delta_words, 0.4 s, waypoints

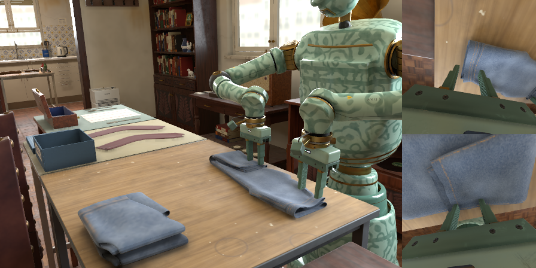R 171 420 1162, 1 100 0, -52 0 86, 46. L 258 380 818, -4 100 8, -52 -9 85, 44. Base. Camera 443, -1 27 96, 100 4 0

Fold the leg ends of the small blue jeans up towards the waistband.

R down 1 L left 1 down 6 away 2 tipaway 0 B500500500
